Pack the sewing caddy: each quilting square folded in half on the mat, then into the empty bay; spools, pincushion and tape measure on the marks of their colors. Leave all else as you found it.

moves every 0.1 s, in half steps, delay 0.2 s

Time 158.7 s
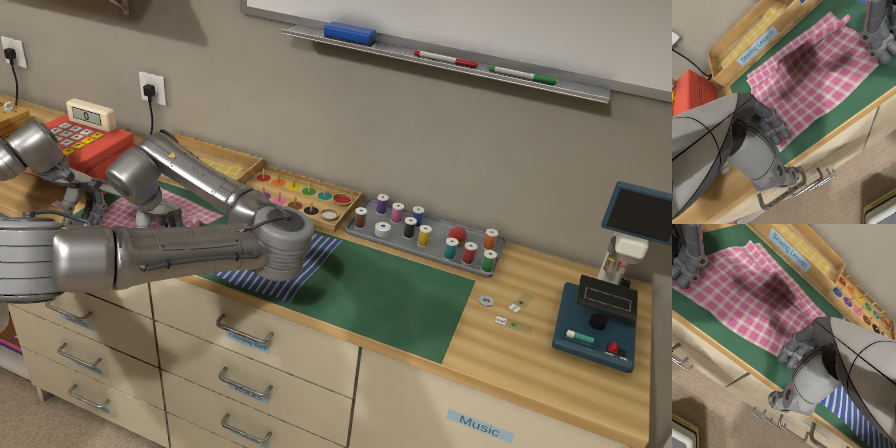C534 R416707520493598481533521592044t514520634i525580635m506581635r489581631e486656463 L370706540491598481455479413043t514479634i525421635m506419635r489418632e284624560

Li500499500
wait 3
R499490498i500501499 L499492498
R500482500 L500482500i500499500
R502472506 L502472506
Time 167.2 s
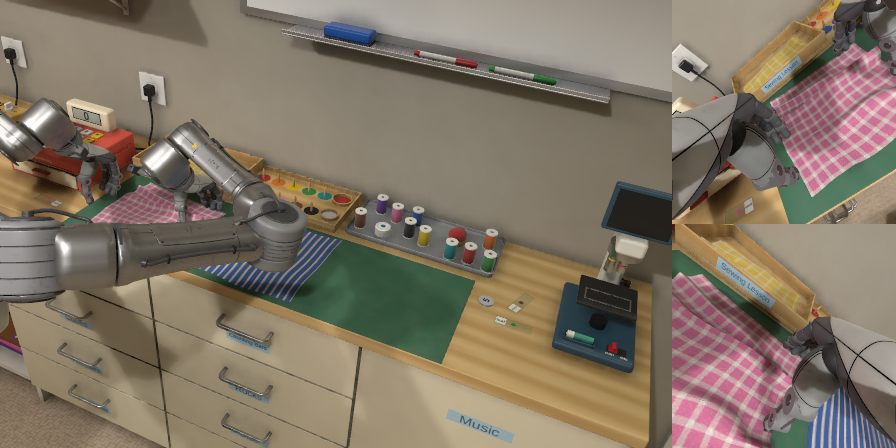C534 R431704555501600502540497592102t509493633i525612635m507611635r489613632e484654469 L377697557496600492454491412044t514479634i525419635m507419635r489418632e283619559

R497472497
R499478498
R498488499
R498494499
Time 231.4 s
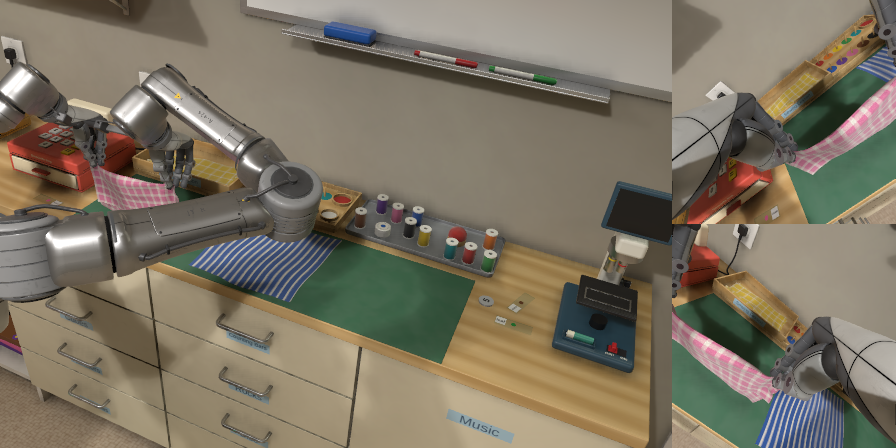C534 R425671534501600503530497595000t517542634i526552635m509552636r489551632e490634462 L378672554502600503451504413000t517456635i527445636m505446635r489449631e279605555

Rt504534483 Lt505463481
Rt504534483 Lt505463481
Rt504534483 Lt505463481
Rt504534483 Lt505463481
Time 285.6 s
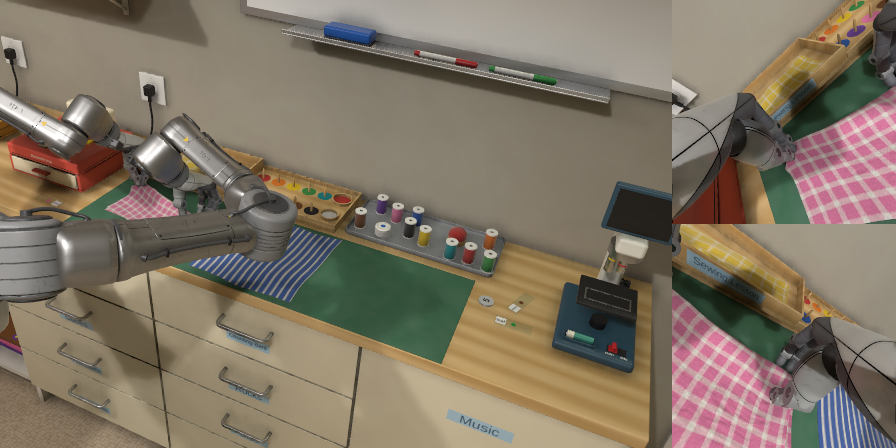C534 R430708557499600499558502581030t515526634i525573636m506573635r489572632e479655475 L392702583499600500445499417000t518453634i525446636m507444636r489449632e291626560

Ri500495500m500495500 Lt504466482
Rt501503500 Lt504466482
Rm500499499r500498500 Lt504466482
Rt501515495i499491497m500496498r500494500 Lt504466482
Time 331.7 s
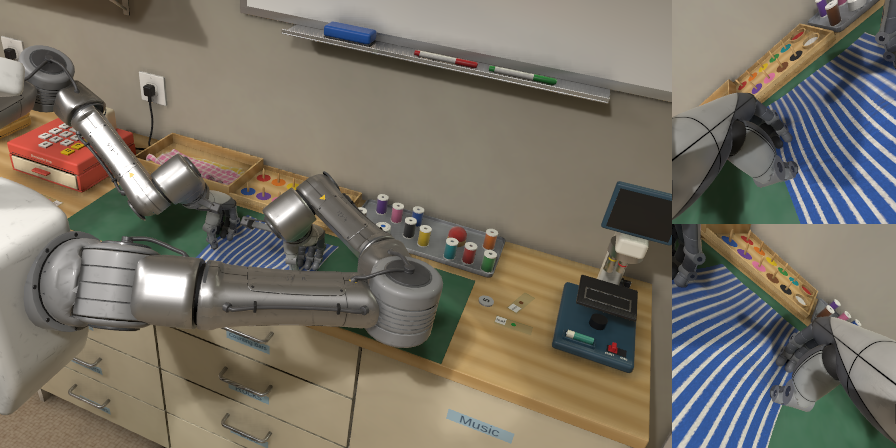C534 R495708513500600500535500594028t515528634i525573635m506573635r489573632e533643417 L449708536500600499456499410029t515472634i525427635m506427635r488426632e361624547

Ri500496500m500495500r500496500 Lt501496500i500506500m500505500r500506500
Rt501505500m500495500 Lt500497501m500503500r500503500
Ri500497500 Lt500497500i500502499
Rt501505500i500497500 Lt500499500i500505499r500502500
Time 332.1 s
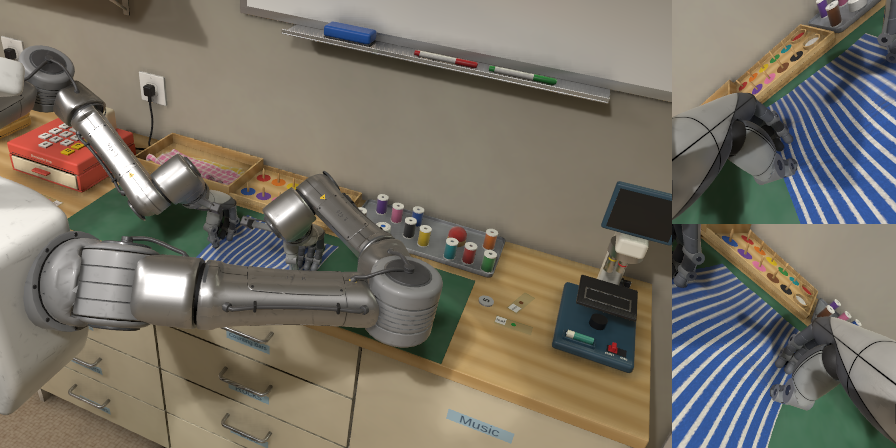C534 R495708513500600499535501594023t515530634i525569635m506569635r489567632e533643417 L449708536500600499456500410020t516467634i525429636m506433635r489433632e361624547

Rt501507498r500497500 Lt501493498i499509498m500503499r500505500
Rt502519494i499491497m500494498r500495500 Lt500499500i500502500m500501500r500501500
Rt503528490i498486495m500492497 Lt500495499i499503499m500502500r500502500
Rt501518494i499490497m500493498 Lt500502501i500501500m500499500r500497500
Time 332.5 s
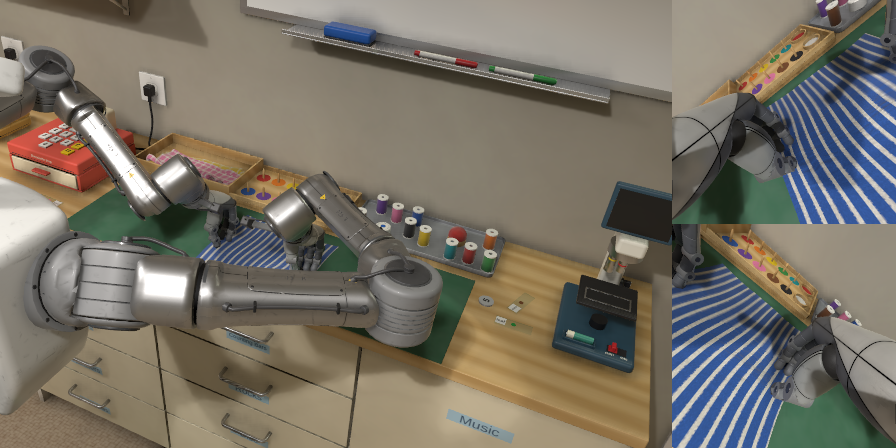C534 R495708513500600499535501594004t517543631i524562634m506565635r489563632e533643417 L449708536500600499456499410012t516463634i525434635m506435635r489437632e361624547

Rt500508497i499496499m500496499r500498500 Lm500499500
Rt499505498
Rt499502500i500498500r500498500
Rt499499501i500499501m500498500
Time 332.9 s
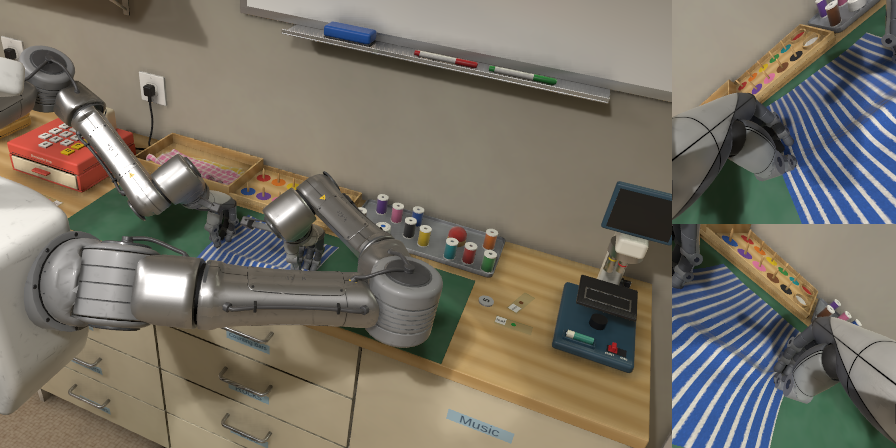C534 R495708513500600499535500594000t518546631i524561633m507563635r489561632e533644417 L449708536500600499456499410014t516464634i525434636m506435635r488434632e361624547

Rt499497501i501500500m500499500r500498500
Rt499496501i500501500 Li500502500
Rt499496501i500501500r500498500
Rt499497501
Ri500501501m500500501
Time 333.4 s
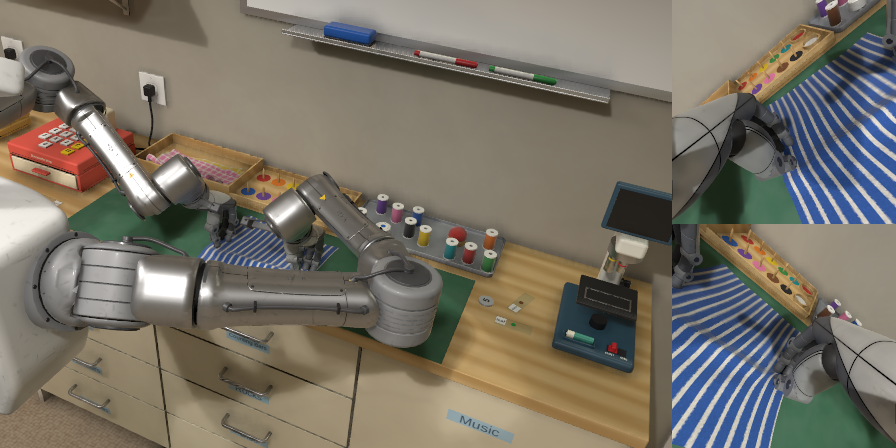C534 R495708513500600499535500594003t517542632i524561634m507562634r489559632e533644417 L449708536500600499456499410014t516464634i525434636m506434635r488434632e361624547

Rt499498501
R498498499t499498501i501502501 L498500499i500502499
R498490499 L498492499498500501500
R498480501498500501500 L498482499496500501500
R499474502496500501500t500498500i500502500m500502500r500508500 L498474501i500499500
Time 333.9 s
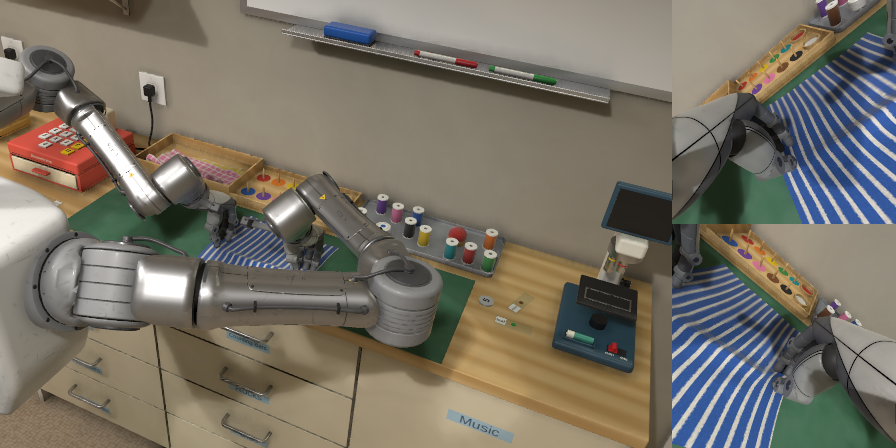C534 R495708513500600499535501594008t517538634i525563635m507563635r489558632e533643417 L449708536500600499456499410013t516464634i525436635m506434635r488434632e361624547

R499474502t499497500i500503500m500503500 L498474501498500501500
R498482501 L498484501
hold
hold
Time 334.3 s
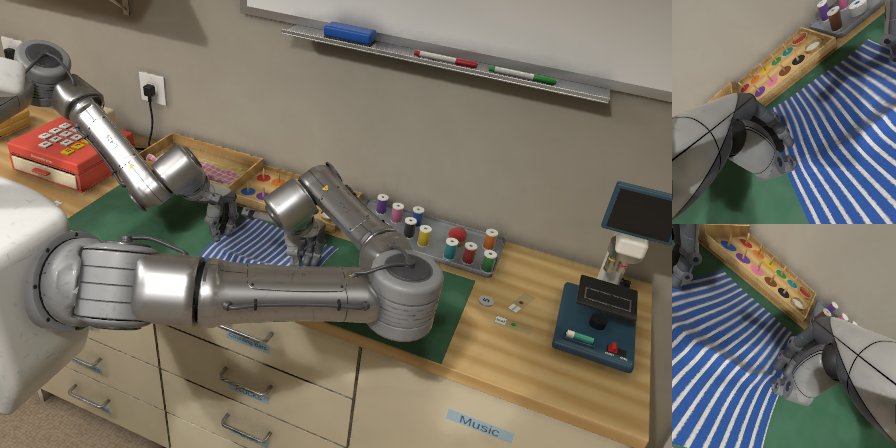C534 R495703513500600497535503594014t516536634i525566635m507565635r489566632e533641418 L449703536499600497456497410013t516464634i525435635m506434635r488434632e360621547

R498496501498500501500t500499500i500501500m500501500r500502500 L498496501t500501500i500499500m500499500r500499500
R499492502t499496500i500504500m500505500r500505500 L498492501498500501500t499505500i500495500m500496500r500495500
R500490506496500501500t499492500i500508500m500508500r500508500 L501490502497500503500t499508500i500492500m500492500r500492500
R502488508495500503500t498490500i500510500m500510500r500510500 L503490503495500503500t498510500i500490500m500490500r500490500
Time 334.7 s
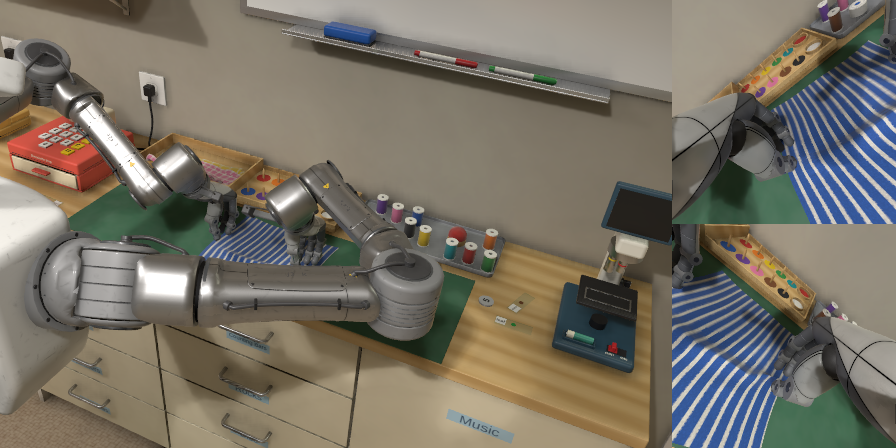C534 R495703514499600496535504594016t516534634i525567635m507567635r489568632e533641418 L449703536499600496456496410016t516465634i525433635m506433635r488433632e360620547

R502490508493502504500t498489500i500511500m500511500r500511500 L503490503493500504500t498511499i500489500m500489500r500489500
R502492508492502502500t498489500i500511500m500511500r500511500 L501492504493500504500t498511499i500489500m500489500r500489500
R504496507492502502500t498489500i500511500m500511500r500511500 L501494504493500504500t498511499i500489500m500489500r500489500
R504496507493500504500t498489500i500511500m500511500r500511500 L501496504493500504500t498511500i500489500m500489500r500489500
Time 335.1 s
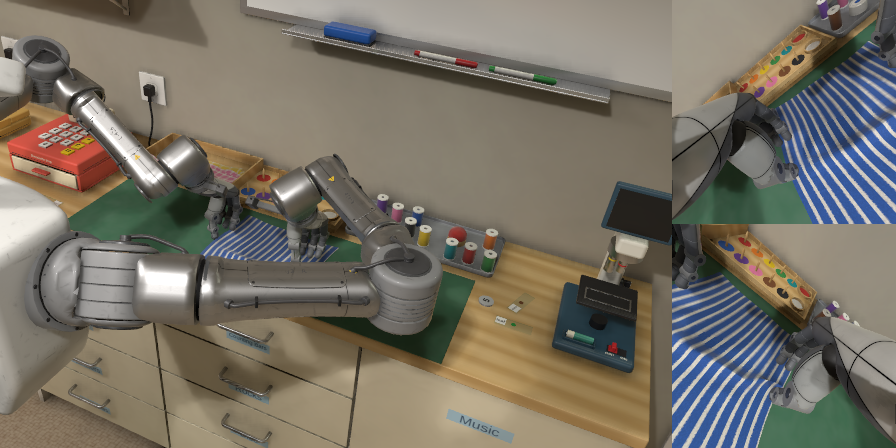C534 R496701515497600491536509593042t514522634i525580635m507580635r489581632e533640421 L450701537496600492456491411042t514478634i525420635m506420635r488419632e360619546

R504500507493500504500t498489500i500511500m500511500r500511500 L503500503493498504500t498511500i500489500m500489500r500489500
R504502507492502502500t498489500i500511500m500511500r500511499 L503504503492498502500t498511500i500489500m500489500r500489500
R503508505494502502500t498489500i500511500m500511500r500511499 L503508503494498502500t498511500i500489500m500489500r500489500
R501510504496500501500 L501512504
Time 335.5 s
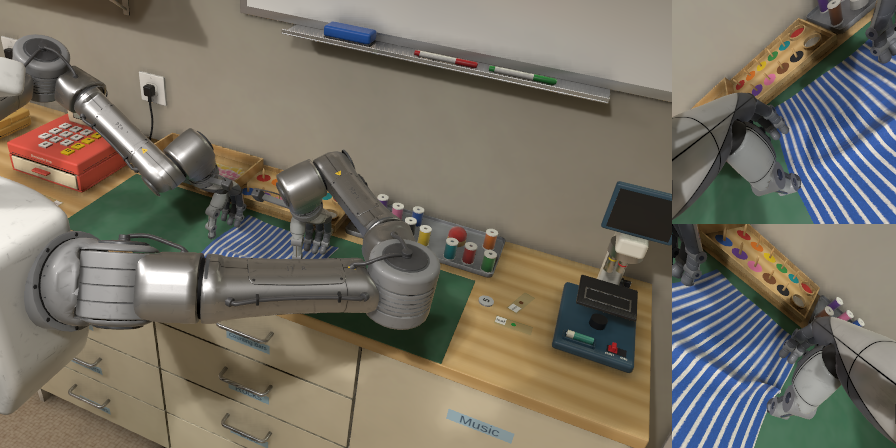C534 R497701517494599486536515592069t512508634i525594635m507594635r488594632e532641424 L451701538493599486457484411069t512492634i525406635m506406635r488405632e361619546

R500510500498500501500r500504500 L498512501
R498508499 L498508499500500500500
hold
L498500499
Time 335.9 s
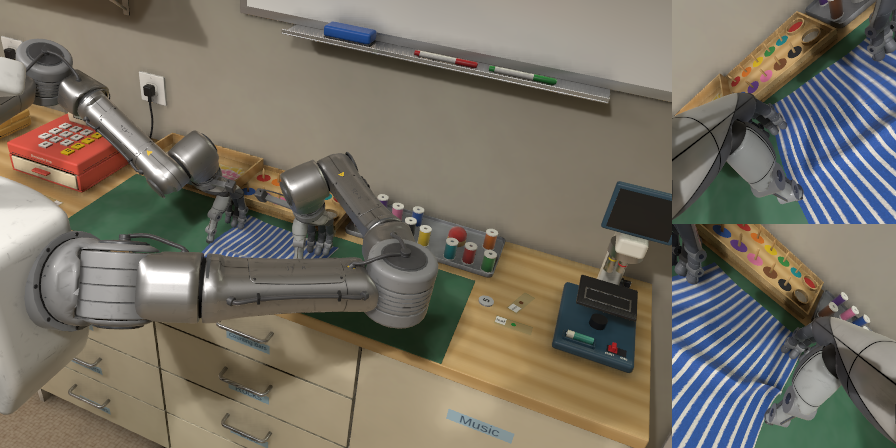C534 R498704517493598484536518592084t510501634i525601635m507601635r488602631e532642425 L452704538493599484458483411084t510499634i525399635m506399635r488398632e362621546

R498498501
hold
hold
R498500499 L498500499
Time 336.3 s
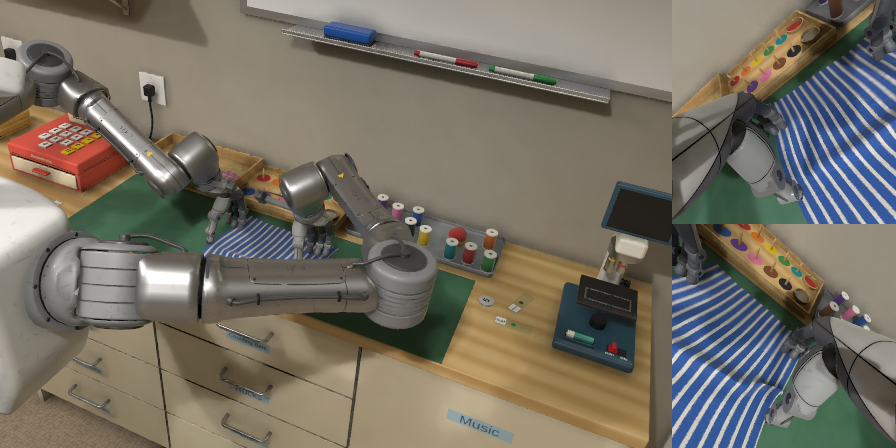C534 R498704518493598484536517592084t510501634i525601635m507601635r488602631e532642425 L452704538493599484458483411084t510499634i525399635m506399635r488398632e362621546

R498502499 L498502499
R498506499 L498506499
R496508499 L496508501
R496506499 L496506501
R498502499 L498504499
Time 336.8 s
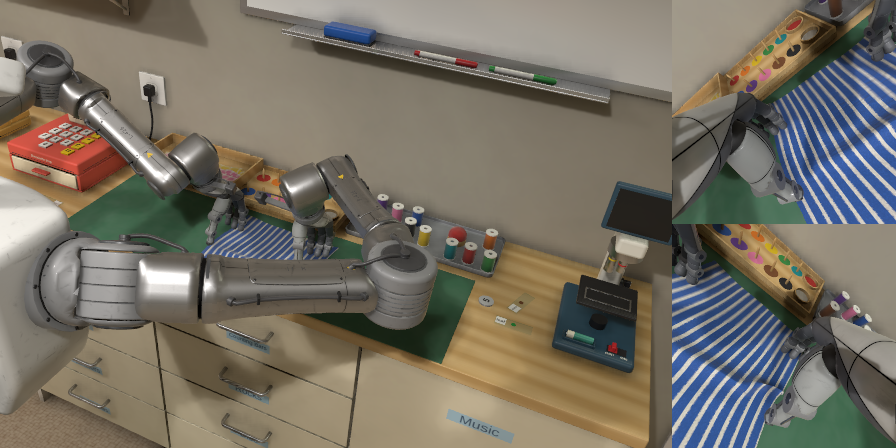C534 R498705517493598484536517592084t510501634i525601635m507601635r488602631e532643425 L452705538493599485458483411084t510499634i525399635m506399635r488398632e362622546

R498502499
hold
hold
L497500497
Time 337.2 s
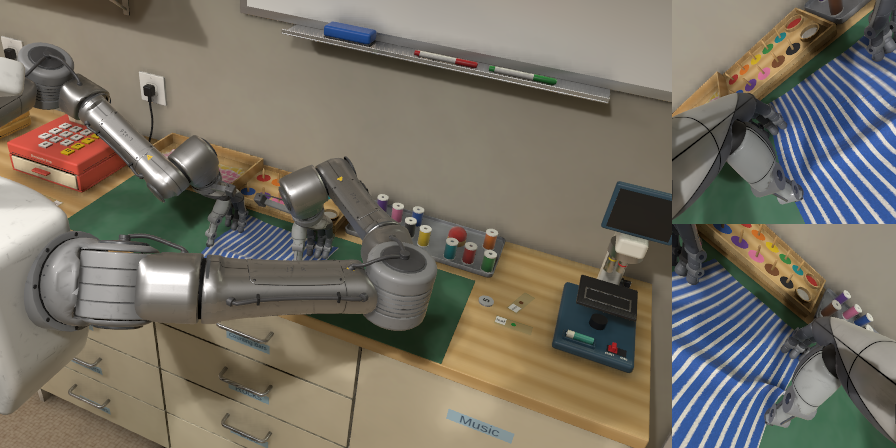C534 R497706518494599484536517592084t510501634i525601635m507601635r488602631e532643425 L452706538493599485458483411084t510499634i525399635m506399635r488398632e362622546

R497500497 L494500493
R495500495 L493500489m500500501
R494500493 L491500488
R494500491 L490502484
R494500491 L489502482m500505501e500498500
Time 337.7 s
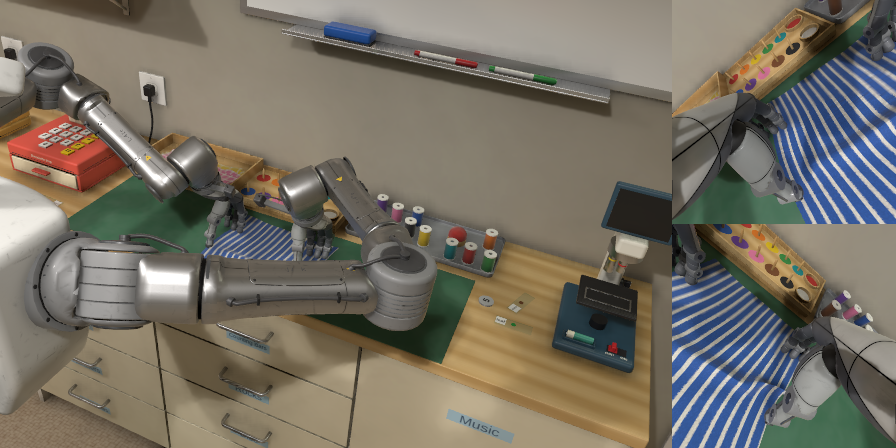C534 R497706517494599484536517592085t510501634i525601635m506602635r488602631e532643425 L451706537493599485458484411086t510499634i525399635m506395635r488398632e361622546

R494502491 L489502482e500498500
R494502491m500496501 L489502482m500507501e500500500
R494500491 L489502482m500507500
R494502491m500494501 L489502482
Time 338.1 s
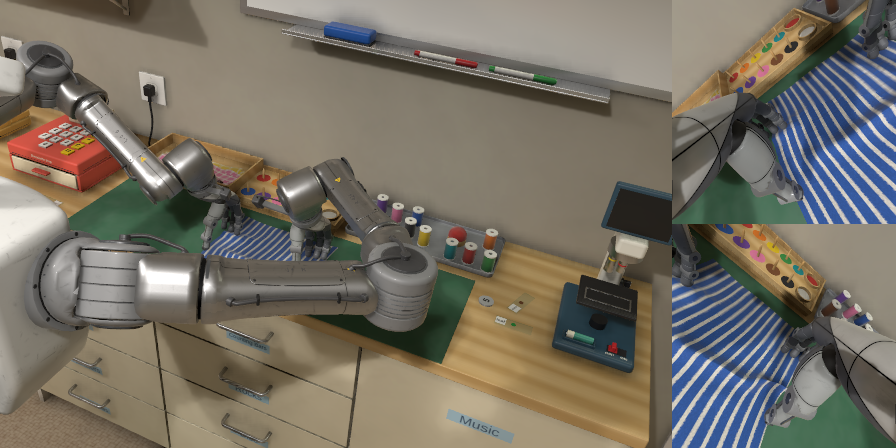C534 R497706516494599485536516592086t510501634i525601635m506605635r488602631e532643424 L449706534493599486457484411086t510499634i525399635m507395636r488398632e361621546

R494502491m500493501 L489502482m500507500
R494502491 L490502486
R494502491m501492500 L491502488
L493502489
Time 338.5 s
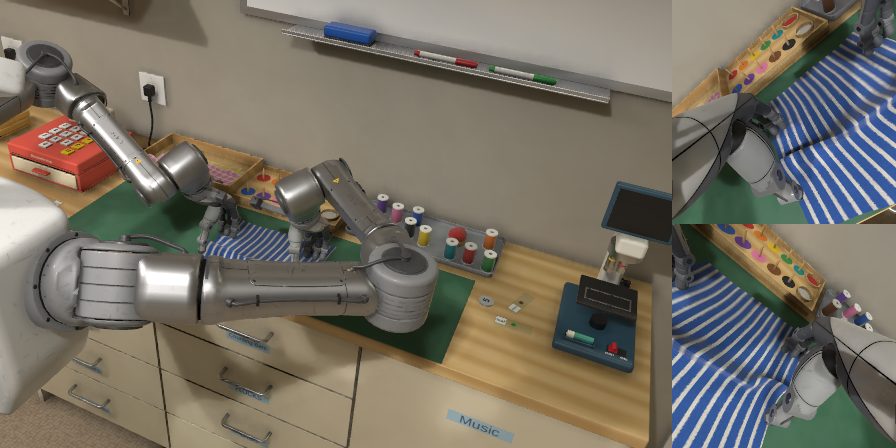C534 R496706515494599485536516592086t510501634i525601635m506604635r488602631e532643423 L448706531493599485458484411084t510499634i525399635m507399635r488398632e361621546

Rm501493500
R497500497m500495500 Lm500504500
hold
Rm499497500 Lm500503500
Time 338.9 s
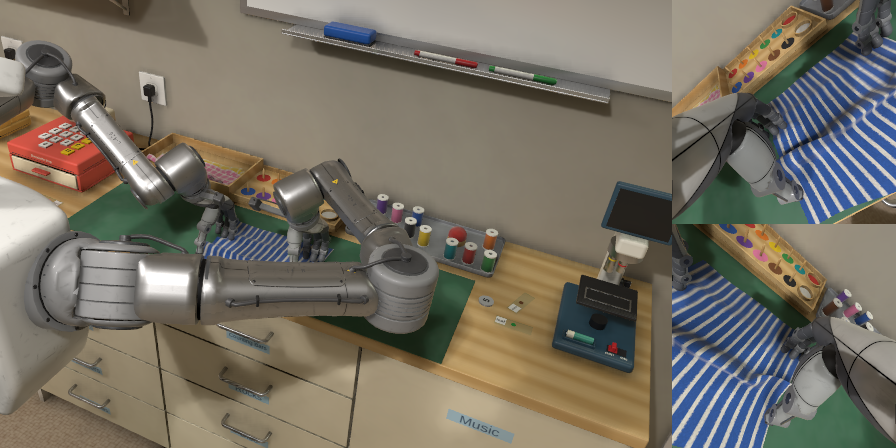C534 R495706514494599485536517592084t510501634i525601635m507600635r488602631e532643423 L447706530493599485458484411084t510499634i525399635m507400635r488398632e361621546

hold
Rm499499501
L495500495
R497500497i500499500m500501500 L494500493
Rm500502500 L493500489m499502501
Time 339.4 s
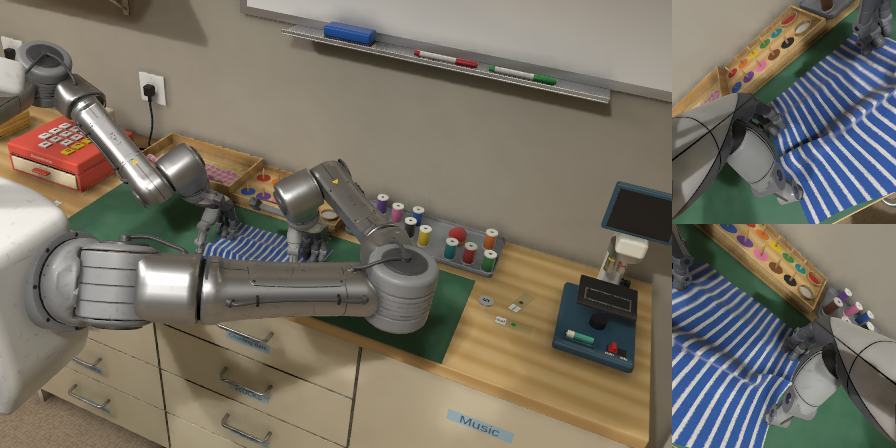C534 R495706514494599484536517592083t510501634i525602635m506597635r488602631e532643423 L447706530493599485458484411084t510499634i525399635m507400635r488398632e361621546

R497500495m500503500 L493500487m499501501
R495500495 L492500486
R495500495m500502501 L490502484
R497500495m500502501 L490502484
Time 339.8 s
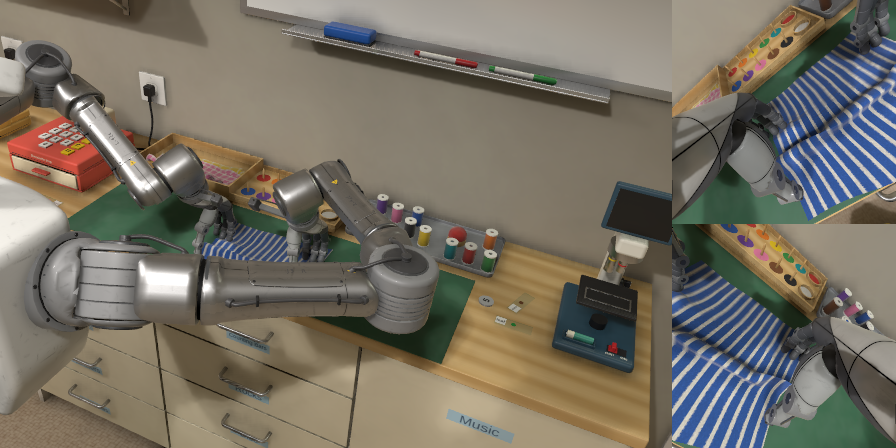C534 R495706514494599484536517592084t510501634i525601635m506600635r488602631e532643423 L446706528493599485458484411085t510499634i525399635m506398636r488398632e361621547

R497500495 L490502484
R495502495 L492502484
R495502495 L492502486m499504500
Rm501500500 L493502487
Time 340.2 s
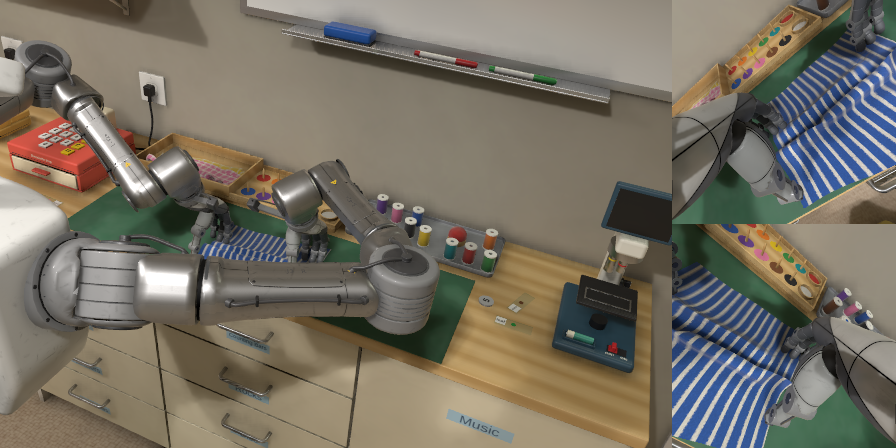C534 R495706513494599485536517592085t510501634i525601635m506602636r488602631e533642422 L445706525493599485457484411085t510499634i525399635m506398636r488398632e361621547

Rm501499500 L493502489
R495502497m501498500 Lm500504500
hold
hold
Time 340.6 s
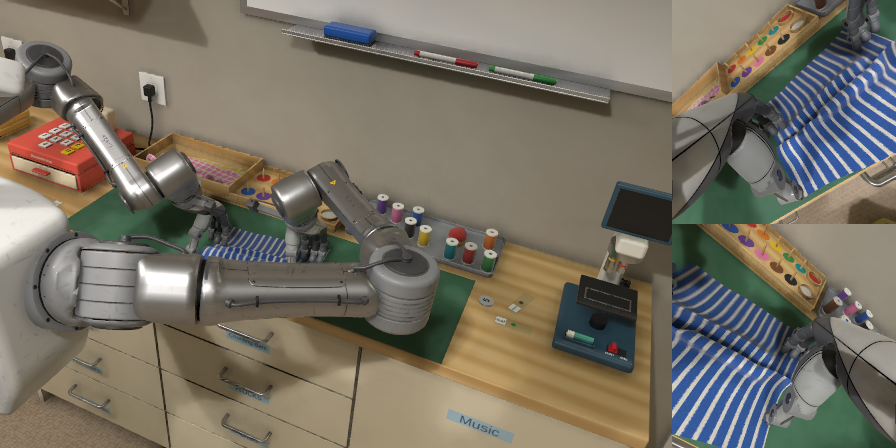C534 R494706513494599485537517592085t510501634i525601635m506603635r488602631e533642422 L444706523493599485457484411084t510499634i525399635m506399635r488398632e361622547

R497492497m501497500 L498492499
R497482497 L498482499e499482498
R496468499502498499500 L499468502502500499500m501500500
R496462499505498497500m499500500 L502462506505500497500m500497500
R497470497509496496500m499501500 L502470508509500496500m500497500
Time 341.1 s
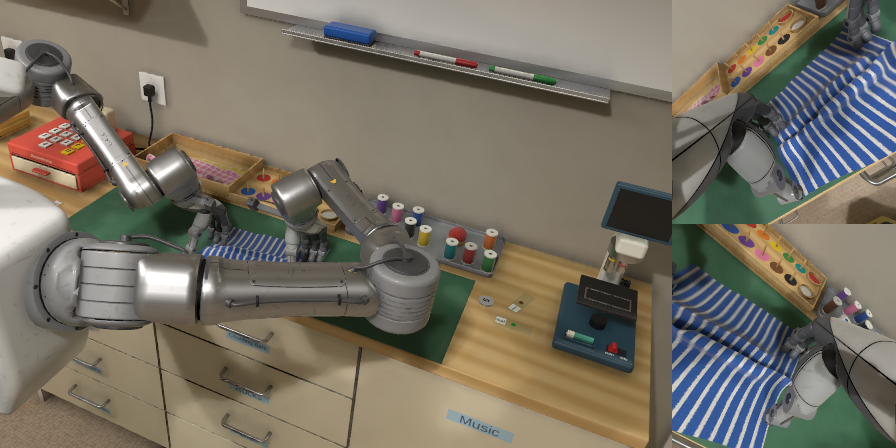C534 R494703512494599485536516592084t510501634i525601635m507600635r488602631e533641422 L444703524493599485458484411083t510499634i525399635m506402636r488398632e361618546

R497482495513494495500 L502482508513500495500
R494490493515494496500 L504490507515500494500
R494492493515494496500 L503494505514500492500
R494496493511494495500 L501496502511500493500
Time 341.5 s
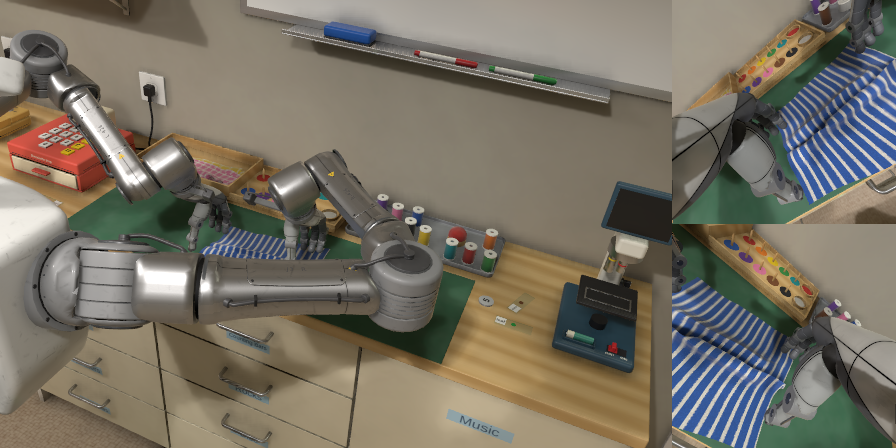C534 R494699512497600492533508594084t510501634i525601635m506601635r488602631e533638418 L445698525496600492457491410084t510499634i525399635m506399636r488398632e361616546

R495498495507496496500 L498500501507500496500
L498500501
R498498499502500499500 L498498501502500499500
hold
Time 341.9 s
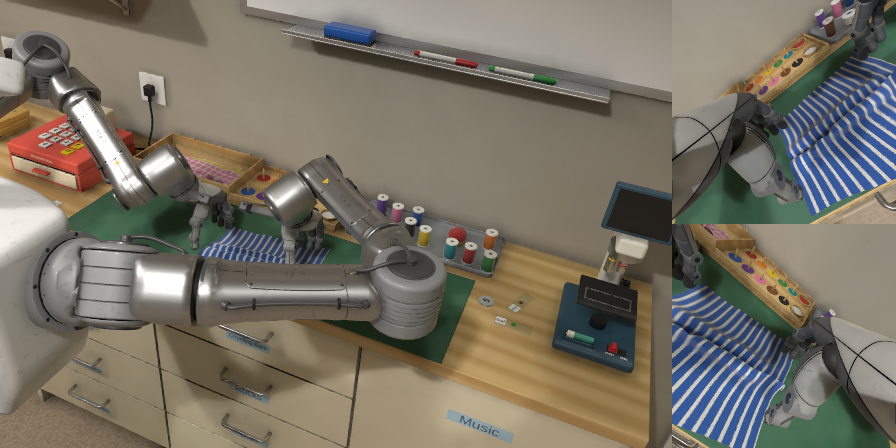C534 R493698511500600500530500595084t510501634i525601635m506601635r488602631e534638415 L446698527500600500457500410084t510499634i525399635m506399636r488398632e362617546

hold
R498500499i500497500m500498500r500498500 L498500499t500498500i500503500m500501500
R498502499500498500500t501504500i500494500m500494500r500494500 L498502499500498500500t501494500i500506500m500505500r500504499
R498504499500496500500t501507500i500491500m500491500r500491500 L495504497t501491500i500509500m500508500r500507499
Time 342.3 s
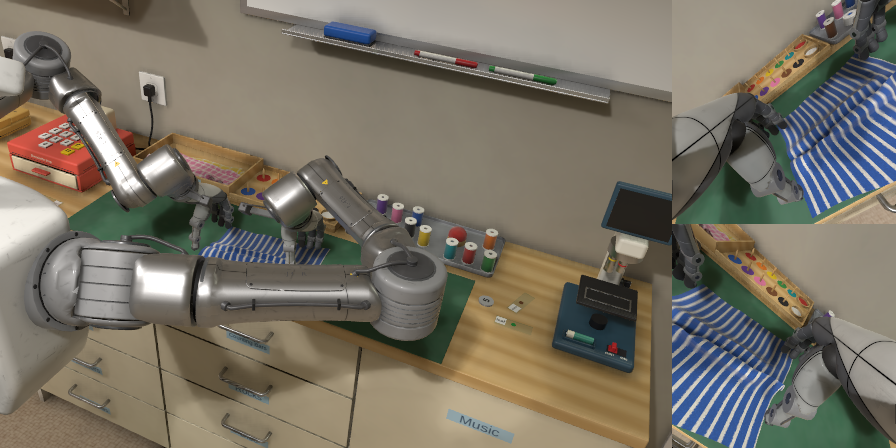C534 R494698511500600500530500595084t510501634i525601635m506601635r488602631e534638414 L446698527500600500457500410084t510499634i525399635m506399636r488398632e362617546

R498506499500496500500t502510500i500490500m500490500r500489500 L495506497500496500500t502489500i500510500m500511500r500510500
R498508499500496500500t502510500i500489500m500489500r500489500 L495508497t502489500i500511500m500511500r500511500
R498508499t502510500i500489500m500489500r500489500 L495510497500496500500t502489500i500511500m500511499r500511500
R498508499t502510500i500489500m500489500r500489500 L496512499t502490500i500511500m500511499r500511500
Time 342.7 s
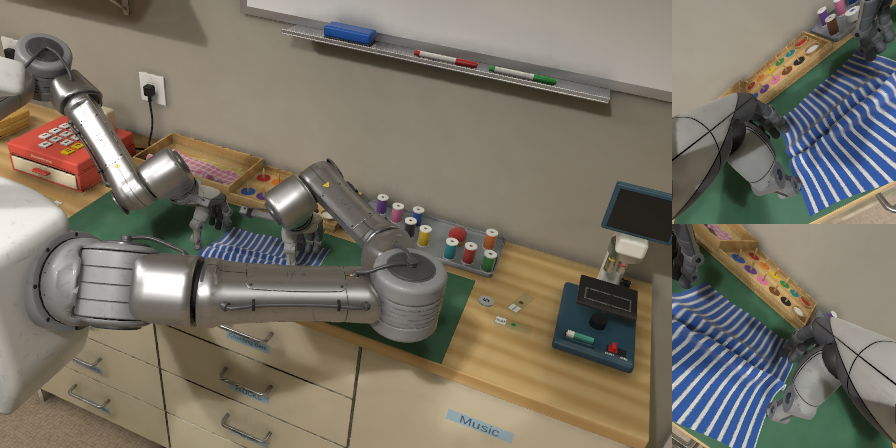C534 R494700511500600500528500596062t512510634i525589635m506589635r489589631e534638414 L445700526500600500459500409060t512487634i525411635m506411636r488408631e362618546

R498506499t502510500i500490500m500489500r500489500 L498512499t501491500i500511500m500511500r500511500
R498504499t502510500i500495500m500495500r500495500 L498508499t501491500i500511500m500511500r500511500
Rt500499500i500499500m500499500r500496500 L498504499t501491500i500504500m500506500r500510500
Rt500507498i499495499m500498499 Li500504500m500504500r500505500
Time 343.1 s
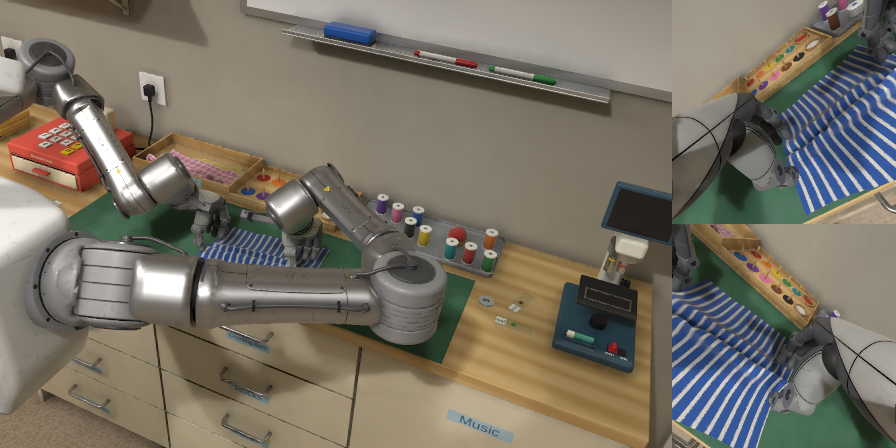C534 R494702511500600500527500596038t514522634i525576635m506576635r489577631e534639414 L445702526500600500460500408035t514476634i525425635m506424635r488423631e363620546

R498498499t500499500i500499500m500499500r500499500 Lt500498500i500503500m500503500r500503500
Rt501504500i500499500m500498500 Lt500501500i500501500m500499500
Rt500504500i500499500 Lt500495499i499503499m500502499
Rt500500501i500500501 Lt500500501i500501500m500501500r500501500
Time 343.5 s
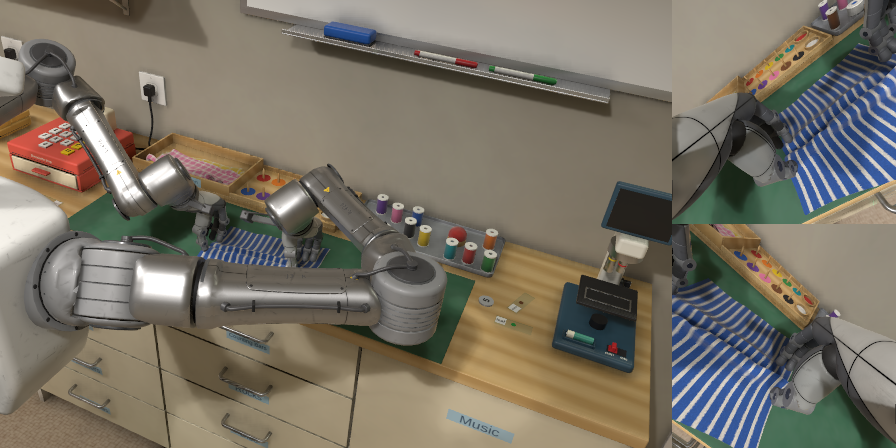C534 R494702511500600500527500596034t514524634i525575635m506576635r489576631e534639414 L445702526500600500460500408026t515471634i525429635m506429635r488428631e363620546

R498502499t500501500i500500501 L498502499t500499500i500501500m501500500e502498499
R498506499t500508498i500496499m500497499 L498506499t500493498i500505499m500502500
R498510499t500501500i500500499m500500501 L498510499t500498499i499500500m500499500
R498514499i500501500 L498514499t500493499i500502500m500502500
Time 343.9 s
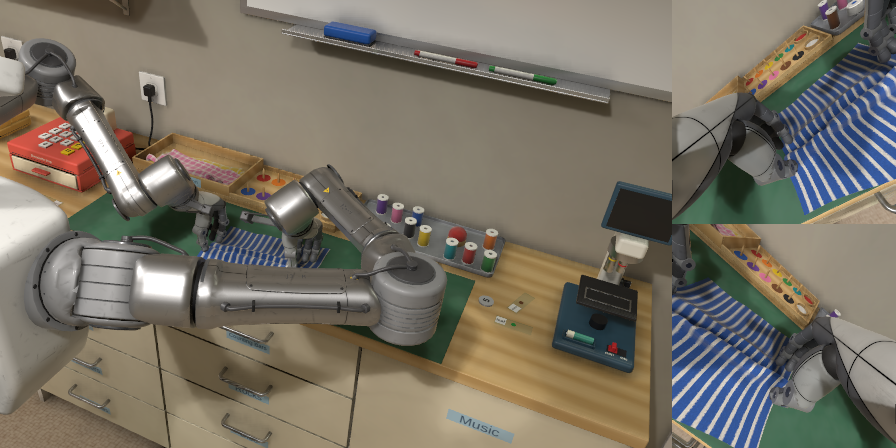C534 R494703511500600500527500596026t515530633i525572635m506574635r489576631e534640414 L445704526500600500460500408019t516466633i525433634m507430635r488429631e363620545

R498518499m500501501 L498514499t499504502i500497501m500500501
R498518499 L498514499t499501500i501500500
R498512499 L498512499t499505501i500498500
R498506501 L498508501
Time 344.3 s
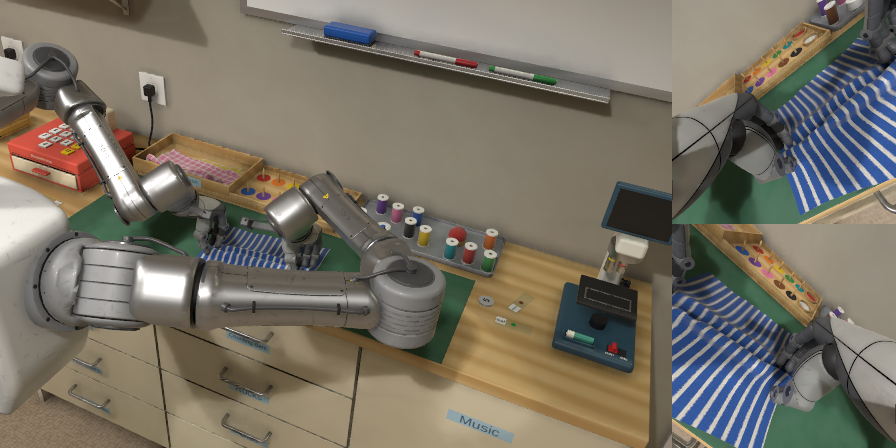C534 R494707511500600500527500596031t515527634i525575636m506575636r489576631e533642414 L445707526500600500460500408020t516467634i525431635m506430635r488429631e364623546

R496502501
R496500499
L496498499
hold
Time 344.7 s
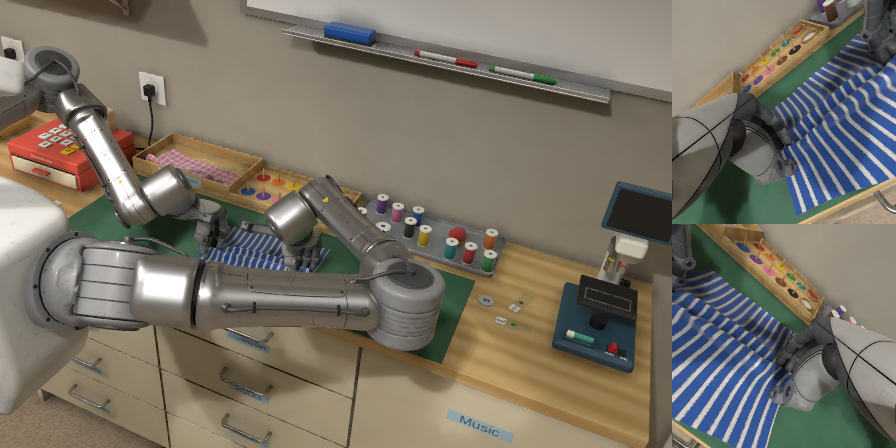C534 R493708511500600500527500596031t515527634i525575636m506575636r489576631e533642414 L445708526500600500460500408023t515469634i525430635m506430636r488429631e364624546

hold
Rt500502500i500497500m500497500r500499500 Lt500498500m500502500r500501500
Rt501505500i500494500m500494500r500495500 Lt501495500i500503500m500505499r500505500
Rr500492500
Rt501505500i500494500m500494500r500495500 Li500504500m500503500
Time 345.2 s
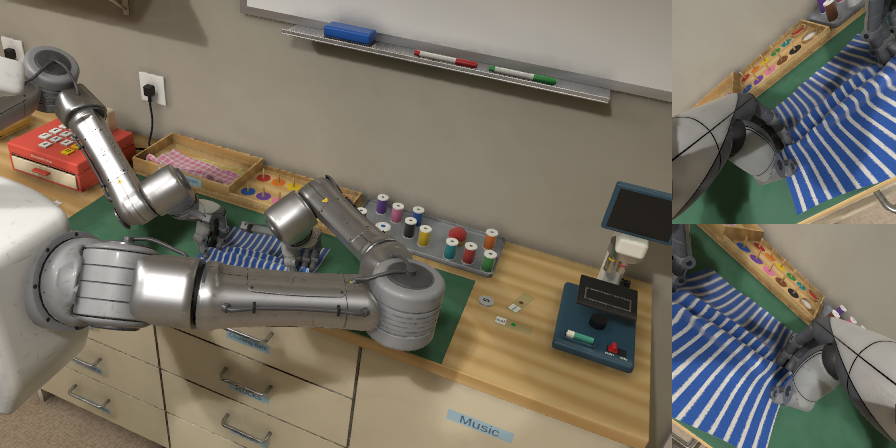C534 R493708511500600500527500596027t515529634i525572636m506572636r489574631e533642414 L445708526500600500460500408020t516467634i525430635m506432635r488431631e364624546

Rt501504500i500495500m500495500r500495500 Lt500495499i500502500m500501500r500503500
Rr500497500 Lt501484495i499507498m500504499r500504500
Ri500497499m500498499r500495500 Lt502477491i499511496m500507497r500504500
Rt501507498i500495498m500497498r500493500 Lt501485494i499508497m500505498r500503500
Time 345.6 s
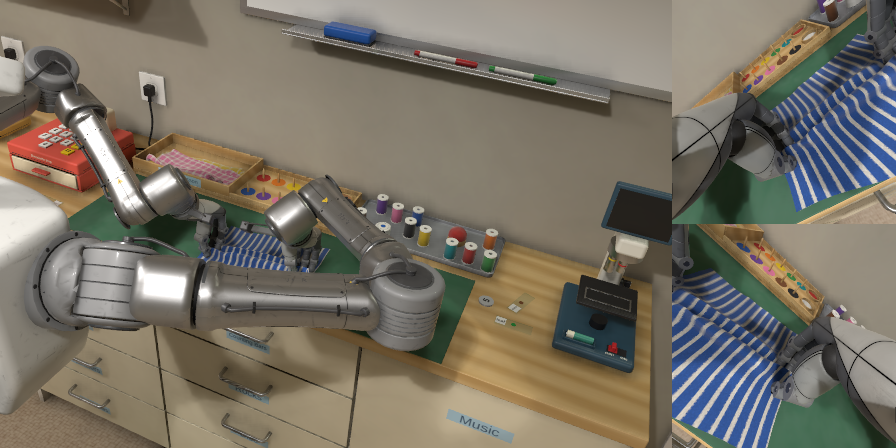C534 R493708511500600500527500596014t516534634i525565636m506565636r489567631e533642414 L445708526500600500460500408003t518456632i524437634m506437635r489437631e364624546

Rt500501500i500501500m500500499r500499500 Lt499496498i500503499m500503499r500502500
Ri500502501r500502500 Lt499499500i500501500m500502500
Rm500502501 Lt499501501i500499500m500501500
Lt499503502i500498501r500501500
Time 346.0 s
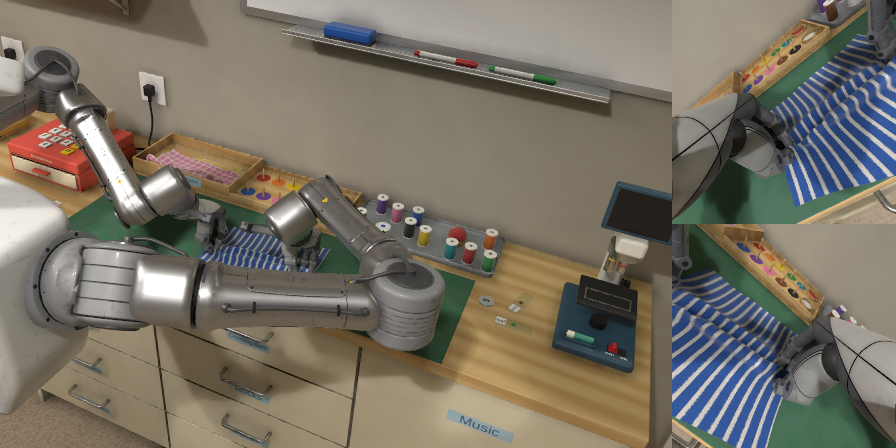C534 R493708511500600500527500596011t516537634i525565635m506564634r489564631e533642414 L445708526500600500460500408000t518454631i524439634m507437634r489439631e364624546

Lt499504501
Lt499504501r500501500
Lt499503501m500500501r500501500
Lt499503501i500499501
hold
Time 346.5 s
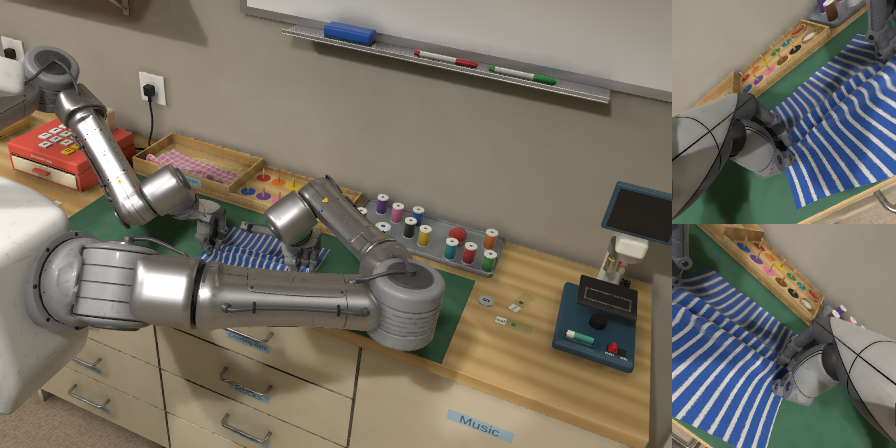C534 R493708511500600500527500596013t516536634i525565636m506565635r489566631e533642414 L445708526500600500460500408005t517459633i524436635m507438634r489440631e364624546

hold
Lr500501500
Rt500501500i500497500m500498500r500498500 Lt500498500i500502500m500501500
Rt501505500i500494500m500495500r500495500 Lt501487496i499507497m500504498
Ri500494499r500495500 Lt503476490i498514494m500507496
Ri500493499m500495500r500495500 Lt503470485i498517492m499509495r500501500
Rt501504500i500494500m500495500r500495500 Lt503474487m499507497
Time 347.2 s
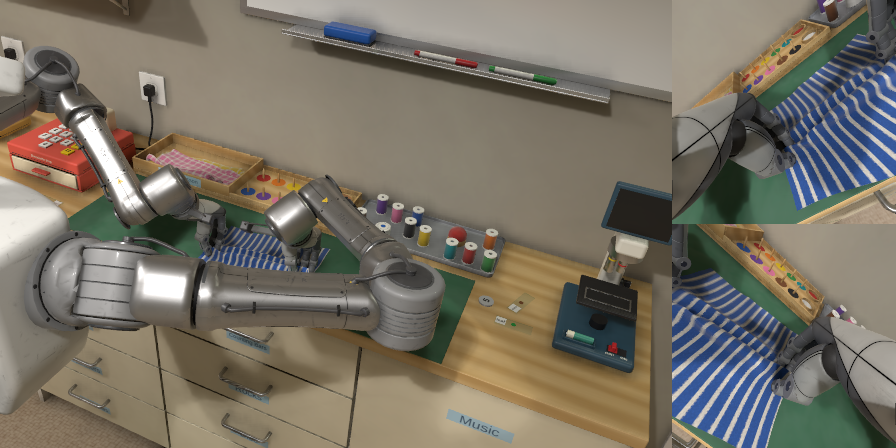C534 R493708511500600500527500596008t517538634i525562636m506562635r489563631e533642414 L445708526500600500460500408000t518455632i524439634m507440634r489442631e364624546

Rt501504500m500495500r500495500 Lt503474487
Rt501505500i500495499m500494499r500495500 Lt503475487
Rt501506499i500494498m500493499r500495500 Lt503474487m500507497
Rt500502499m500493499r500495500 Lt503474487i497517493r500501500
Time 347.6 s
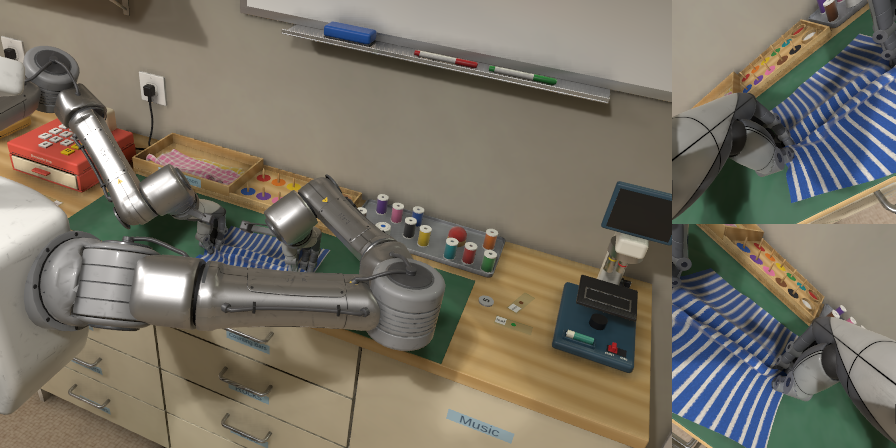C534 R493708511500600500527500596001t517540635i525556636m506559636r489557632e533642414 L445708526500600500460500408000t518452632i525438634m506442633r489443631e364624546

Rt501510497i498495498m500496497 Lt503474487
Rt503524491i496489495m499493495 Lt503474487i497518493
Rt505536484i495482492m499490493 Lt503474487m500508497
Rt505539481i494479490m499487493 Lt503474486
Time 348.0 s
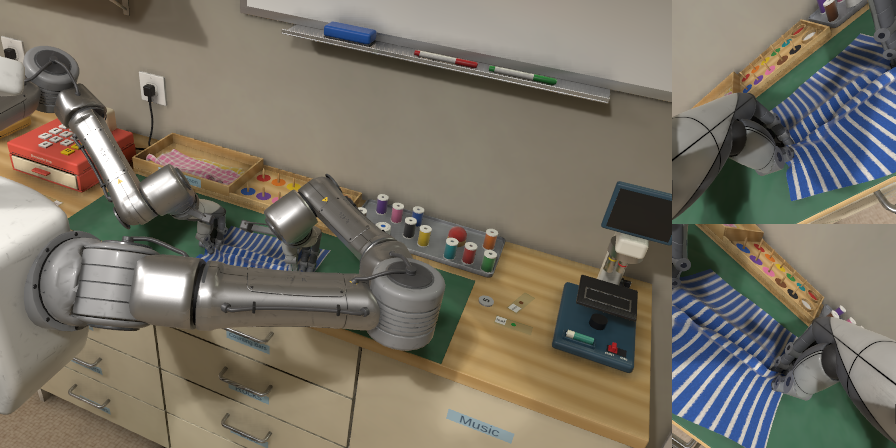C534 R493707511500600500527500596000t517540635i526555636m507557636r489551632e533642414 L445708526500600500460500408000t518452632i524438635m506442634r489443631e364624546

Rt505538481 Lt503474486i499520492r500501500
Rt505538481 Lt503473486m500508496
Rt505538481 L498500499t503474486
Rt505537482 Lt503473486m499510496r500501500
